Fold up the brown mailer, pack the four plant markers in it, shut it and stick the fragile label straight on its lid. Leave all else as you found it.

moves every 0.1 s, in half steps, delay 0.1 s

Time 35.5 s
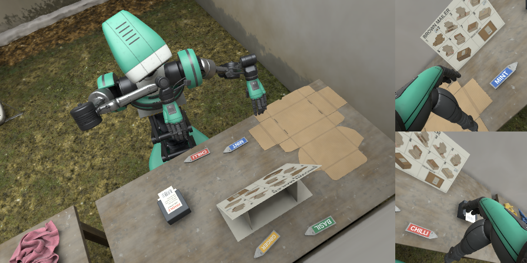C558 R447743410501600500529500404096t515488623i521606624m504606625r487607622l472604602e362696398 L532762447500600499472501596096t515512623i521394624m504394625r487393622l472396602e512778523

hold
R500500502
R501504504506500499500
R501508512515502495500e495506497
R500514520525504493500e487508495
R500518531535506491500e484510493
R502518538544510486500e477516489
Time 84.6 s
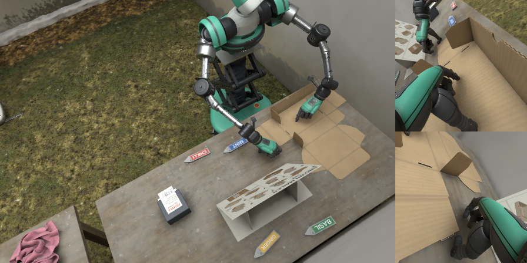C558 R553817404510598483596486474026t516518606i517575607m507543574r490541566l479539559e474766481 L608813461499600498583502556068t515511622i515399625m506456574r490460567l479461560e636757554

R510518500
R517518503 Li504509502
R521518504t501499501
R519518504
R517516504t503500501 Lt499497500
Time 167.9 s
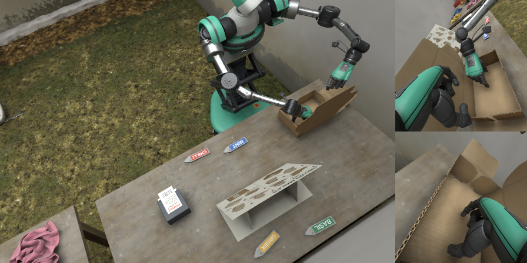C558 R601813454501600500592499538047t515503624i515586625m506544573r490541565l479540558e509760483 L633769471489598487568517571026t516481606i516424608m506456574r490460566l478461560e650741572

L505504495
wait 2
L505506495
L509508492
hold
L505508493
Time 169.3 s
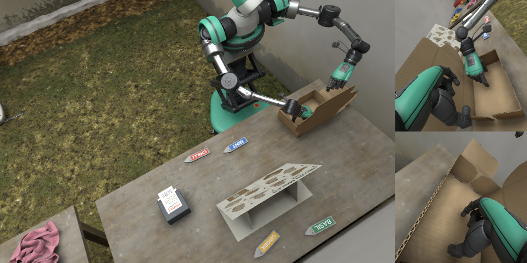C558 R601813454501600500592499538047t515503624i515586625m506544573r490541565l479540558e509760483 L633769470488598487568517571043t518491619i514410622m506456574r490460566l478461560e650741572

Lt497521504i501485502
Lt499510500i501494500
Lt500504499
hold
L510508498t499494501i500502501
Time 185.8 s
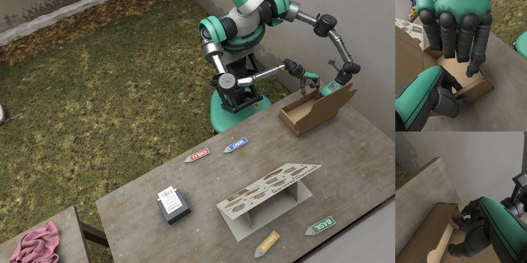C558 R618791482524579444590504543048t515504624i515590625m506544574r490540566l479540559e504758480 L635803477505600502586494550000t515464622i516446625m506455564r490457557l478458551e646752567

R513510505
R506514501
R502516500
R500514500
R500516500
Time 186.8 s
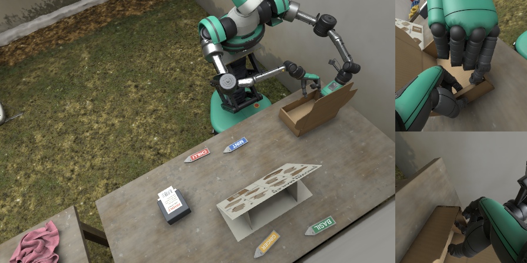C558 R621794484527578444590500544048t515504624i512589625m506544574r490540566l479540559e505760481 L636803477505600502586494551000t515465623i516446625m506455564r490457557l478458551e646752567

hold
Ri506500501 Lt506472487m500500499r500499499l500500499
Ri507500501
R497530495
Ri508500502
Ri509499502
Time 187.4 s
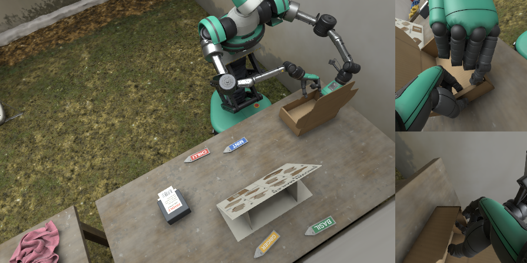C558 R621794484528578444590499544048t515504624i512590625m506544574r490540566l479540559e504761481 L636803477505600502586494551000t515465623i517447625m506455563r490457556l478458551e646752567

hold
R498534492i510498501
R496536493
R494538491i511497501
R494540491i511496502
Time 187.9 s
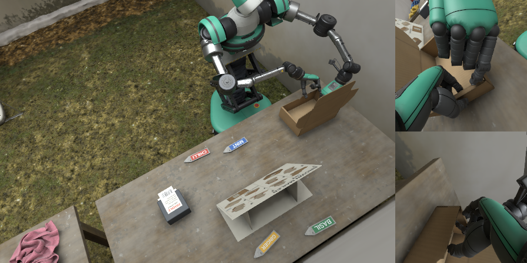C558 R620795484529578444590498544049t515504624i512592625m506544574r490540566l479540559e504761481 L636803477505600502586494551000t515465623i517447625m506455563r490457556l478458551e646752567

R494544491i512495502
R494546491i512494502e508498500
Ri513492502 Le502494502
Ri514491503
R496544493497502517500i514490503
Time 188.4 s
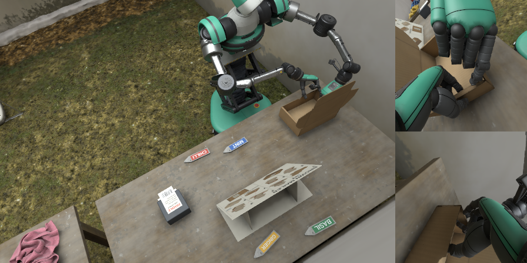C558 R620795483530577444590496544050t515504624i512594624m506544574r490540566l479540559e503761481 L636803477506600502586494551000t515465623i517447625m506455563r490457556l478458551e646751567

Ri514489503
Ri515487502
hold
R496544491i515486502 L498504498
Ri516486502 L498506498503500497500
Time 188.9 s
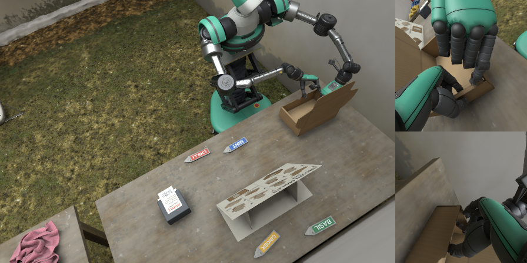C558 R620795483531577444590496544049t515504624i512592625m506544574r490540566l479540559e503761481 L635803477505600502586494551000t515465623i517447625m506455563r490457556l478458551e646751567

R494546489 L498510498506500491500
R492548490i515486502 L495512497508502488500
R491548488i515486502 L497516497508502488500
R492550490 L498518498508500490500
Ri515485502 L500518498509500492500
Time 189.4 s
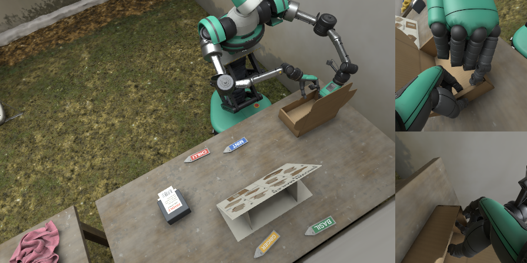C558 R619795483531577444590496544049t515504624i512592625m506544574r490540566l479540559e502761481 L635804477514599506585485550000t515466623i517447624m506455563r490457556l478458551e645750565

Ri515484502
Ri515483502
L502516502502500500500t506469486l501500500
Ri515482501
Ri515482501
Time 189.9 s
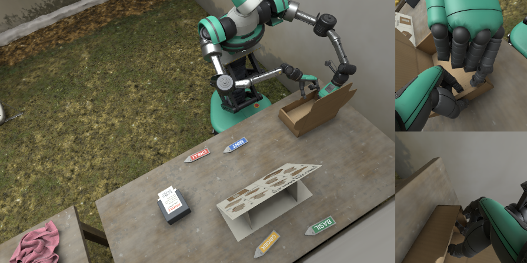C558 R619795483531577444590496544049t515504624i512592625m506544574r490540566l479540559e502762481 L635804477517598508584481550000t515466623i517448624m506455563r490457556l478458551e645749564

Ri515481501 L502516500
hold
Ri514480501
Lt506476491i506526486
L502514502t505481494i504521489
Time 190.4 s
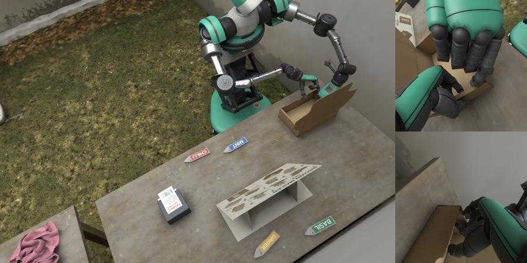C558 R619795483531577444590496544049t515504624i512591625m506544574r490540566l479540559e502762481 L635804477517598508584481550000t515466623i517448624m506455563r490457556l478458551e645749564

Ri514479501 L502512502t505484495i504518491
R494548489 Lt505486496i503515493
Ri514479501 Lt504488497i502513494
L502508502t504489497i502512495
Ri514478501 L502508502t503490497i501511495
Li502510496
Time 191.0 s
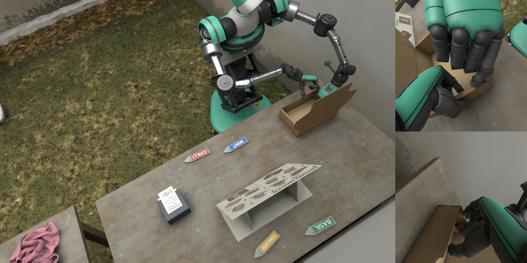C558 R619795483531577444589496544048t515504624i512591625m506544574r490540566l479540559e502762481 L634804477517598508585481550001t516467624i517447624m506455563r490457556l478458551e645750564

Lt503491498
Ri514477501 Lt503492498i502510496
hold
R494538489 Lt504484495i503517492m500500501r500500501l500500501
R494520491i513477500 Lt504477491i504523488
R494506493 Lt504476490i505524487
R493494497 Lt504475490i505525487r500500499
R500474500i500502500 Lm500500499
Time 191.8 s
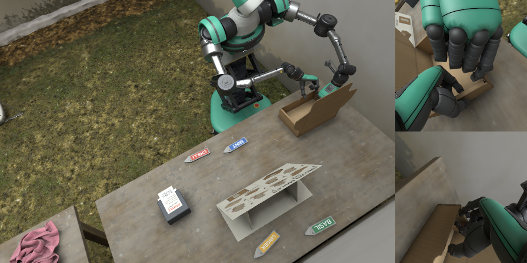C558 R619795482526579444590501543039t515504624i524572626m506544574r490540566l479540559e503760480 L635804477517598509585481550001t517467624i517448624m506455563r490457557l478458551e645750564

R500480502i498511501 Li505523488
R502496502i493517500 Ll501500499
R502508502i493513499
R500518500i494508499
R498522498i497504500
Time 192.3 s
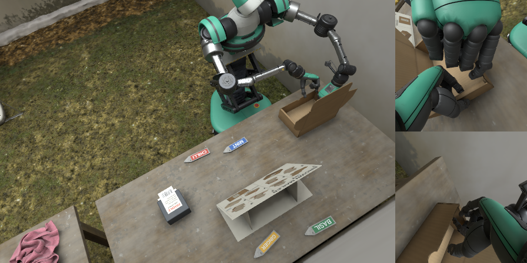C558 R619793483524579444590503543047t515504624i517587625m506544574r490540566l479540559e504759480 L635804477517598509585481550001t517467624i517449624m506455563r490457556l478458551e645749564

R495524495
R495524495
R497522497
R497522497
R497518497
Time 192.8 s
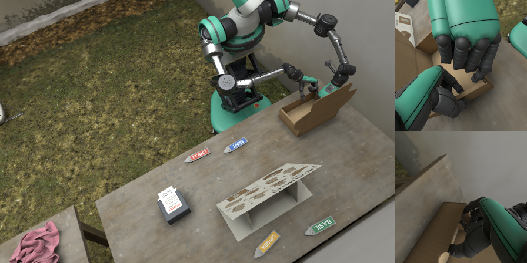C558 R618798482524579443590503543048t515504624i515590626m506544574r490540566l479540559e503761481 L635804477517598509585481550001t517467624i517449624m506455563r490457556l478458551e645749564

R498514498
hold
Ri502498500
hold
Rt501501501i503498500
hold
R498498500
R498482500i503498501
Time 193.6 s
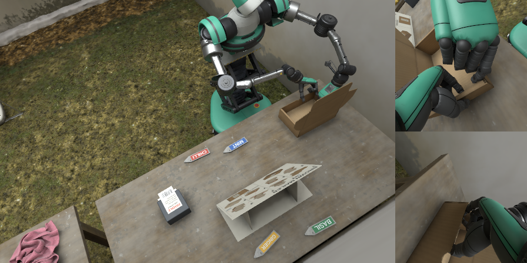C558 R617799481525579444590502543048t514504625i514590625m506544574r490540566l479540559e502761481 L635804477517598509585481550001t517467624i517449624m506455563r490457556l478458551e645750564

R500468502i503498501
R505462503
R509470504t500499499i499501500
R513486503
R511502504
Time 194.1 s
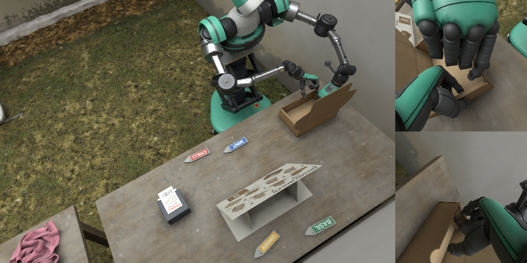C558 R618792482524579443590503543047t515505625i516588626m506544574r490540566l479540559e504758480 L635804477517598509585481550001t517467624i517449624m506455563r490457556l478458551e645749564

R506510501i499501500
R500514500
R500512500 Lt503474490
R500508500
hold
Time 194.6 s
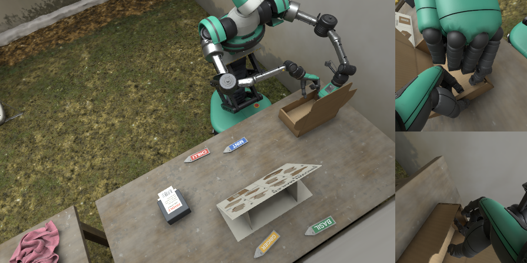C558 R619794482524579444590504543048t515504624i515590626m506544574r490540566l479540559e505759481 L635804477517598509585481550001t517467624i517449624m506455563r490457556l478458551e645749564

hold
hold
R500492500
R500486500
R504486501
R504496501
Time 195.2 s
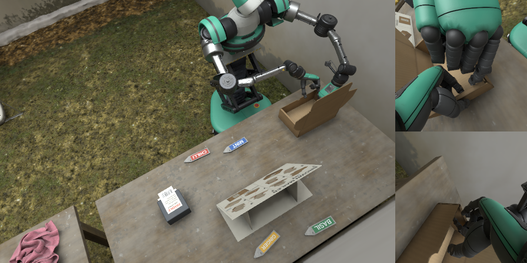C558 R619792482524579443590503543048t515504624i515590626m506544574r490540566l479540559e505758481 L635804477517598509585481550001t517467624i517449624m506455563r490457556l478458551e645749564

R504506501
R502512500e502498500
R500514500
R500510500
hold
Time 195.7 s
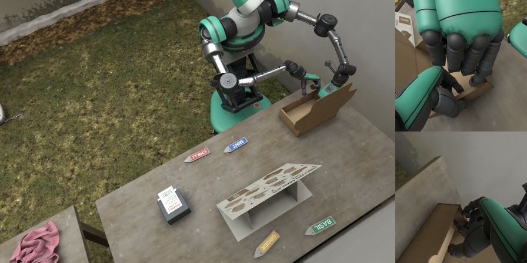C558 R620794482524579443590504543048t515504624i515589626m506544574r490540566l479540559e505758481 L635804477517598509585481550001t517467624i517449624m506455563r490457556l478458551e645750564

hold
hold
R500494498 L502504502t501486496i502512495
R498484498 L502502502t500501500i500501500
R495474495 Li500499500
R491474494 L502500502t500501500i500499500
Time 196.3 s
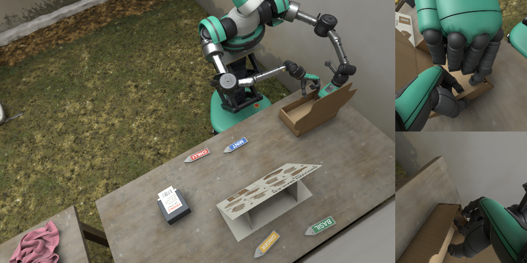C558 R619792482524579444590503544048t515504624i515589626m506544574r490540566l479540559e505757480 L635804477517598509585481550003t516469624i517448625m506455563r490457556l478458551e645749564

R488480492 Lt500501500i500498500
R491488496 Lt500502500i499498500
R495494497 Lt500506500i499489500m500502503r500502504l500501503
Lt499505500i498487500m500501503r500501503
Lt499501500i499490500m500501508r500502507l501502506
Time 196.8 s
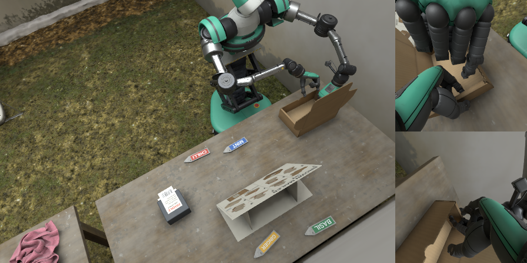C558 R617789481524579444590504544048t515504624i515589626m506544574r490540566l479540559e503756479 L635804477517598509585481550010t516473624i516440625m506456564r490458558l478459552e645749564

Lt499498500i499496501m500499505l500501503
Li500500501m500500503r500500504
Lm500500502r500500502l500500502
Lm500500502r500500502
Lm500500502
L498498500m500500502r500500502l500500502
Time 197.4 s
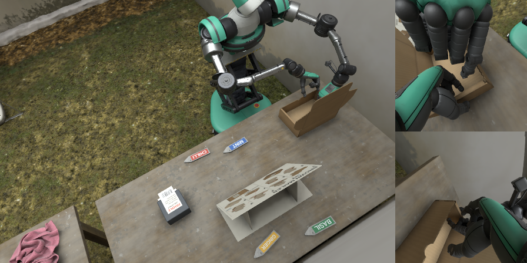C558 R617789481524579444590504543048t515504624i515589626m506544574r490540566l479540559e503756479 L635804477517598509585481550013t515472624i515434626m507456571r490459565l478460558e645749564

R498498502 L497496503m500500502
L495494505m500500502
Ll501500501
hold
hold
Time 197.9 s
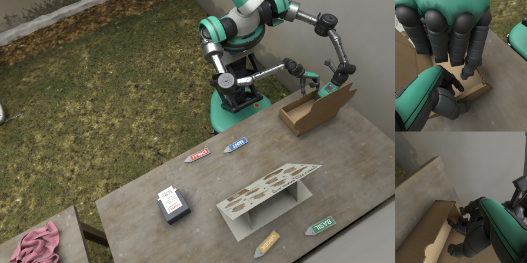C558 R617788481524579444590504543048t515504624i515589626m506544574r490540566l479540559e503756479 L634804478517598509585481550012t515472624i515434626m507456574r490459566l479461560e645749565

R460480474t500505501i500497500 L502474502497502505500t500504500i500496500
R419464448502502500500t500506501i500496500 L503446503494502511500t500509500i500491500
R394462433506514501500 L504428507493498514500t500514500i500486500
R390476436511526504500t500503500i500496500 L503432514493490514500t500512500i500488500e516480529
R392490437515538505500i500496500 L508444527494474511500
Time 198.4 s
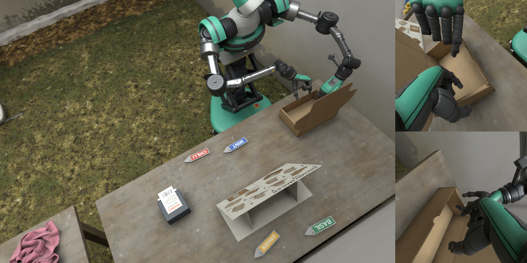C558 R598782470519581445593502536040t515510625i515585626m506544574r490540566l479540559e485754476 L635792479509600505585490552031t515485624i515421626m507456574r490459566l479461560e648746569

R394500437519546504500t500502500e418490499 L509456541493460508500
R396506436521552504500i500497500e421490505 L506468548495452505500
R394506437521552504500t500510499i501489499m500500498r500500498l500500498e424490508 L502472549497450503500
R392506437523552501500t500499500i500499500m499500500r500499500l500499500e425490514 L502474547497450503500
R392508437522552499500t500499500i500503500r500500501 L502478549497450503500
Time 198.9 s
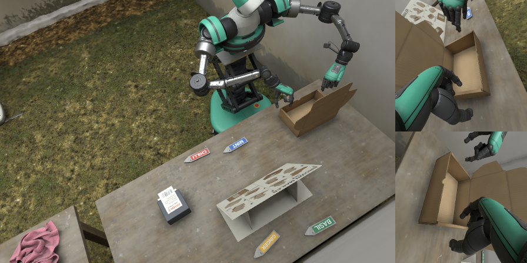C558 R570784455497590457600501494029t515516624i515576625m506544573r490540565l479539558e465752478 L636783490503600503558496581036t515488624i515418626m507456574r490459566l479461560e654743589

R394504435522552497500t500496500m500500501 L504476548497450503500
R394506437522552495500 L504478548498450500500
R394508435519552494500 L504476548498450500500
R392508435519550492500 L502476549496448501500
R392506435518550490500 L502476549496448501500
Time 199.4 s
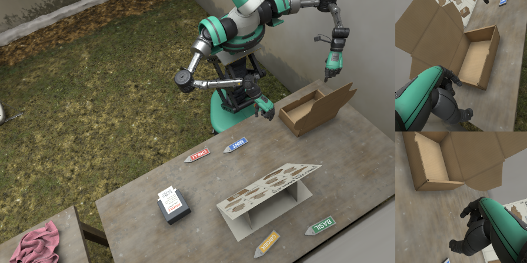C558 R542786440488597479587500451036t515512624i515582625m506544574r490540566l478539559e446749485 L637777502501600501517499598036t515488624i515418626m507456574r490459566l479461560e654738608

R390506438516552488500 L501476545496452501500
R392508437516552486500 L502484528498470500500
R392510437515550484500
R397518440513548485500
R407530446512542487500
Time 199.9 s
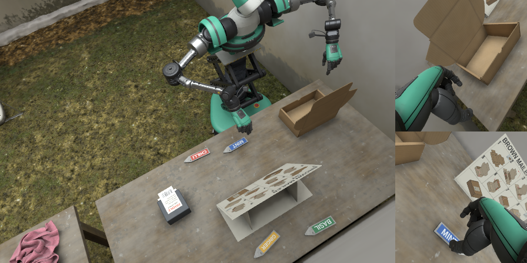C558 R515789425496600496558499418036t515512624i515582625m506544574r490540566l478539559e432744495 L637774508501600499495501600036t515488624i515418626m507456574r490459566l479461560e653736615

R440554468507528492500
R475566487503512497500e495500505
R496550499
hold
hold
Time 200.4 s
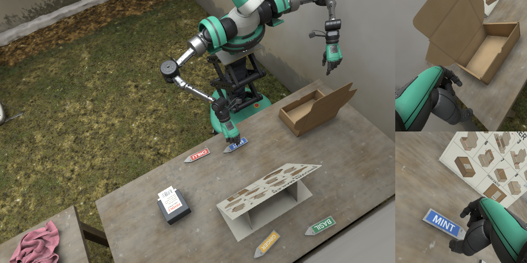C558 R507800421499600500547501412036t515512624i515582625m506544574r490540566l478539559e431743497 L637774508501600500495500600036t515488624i515418626m507456574r490459566l479461560e653736615

hold
hold
R500500500
R503516495
R510544490500496500500
R512562487
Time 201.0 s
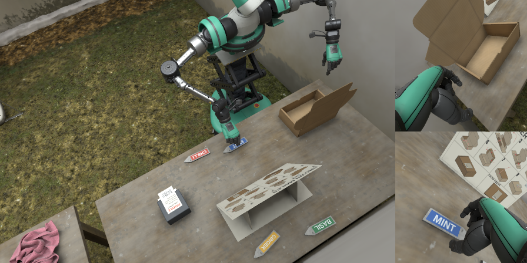C558 R508804420499600500548501412036t515512624i515582625m506544574r490540566l478539559e432745496 L637774508501600500495500600036t515488624i515418626m507456574r490459566l479461560e653736615

R509560492500496500500
R503546497
R500532500 L500498502
R498518500
hold
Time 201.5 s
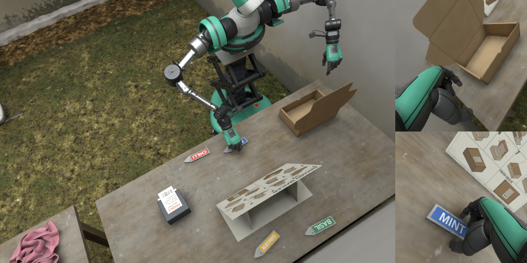C558 R509813419500600499550500413036t515512624i515581625m506544574r490540566l478539559e434748495 L637774509501600499495501600036t515488624i515418626m507456574r490459566l479461560e653736615

hold
hold
Rt500506500i500495500
hold
Ri500495500
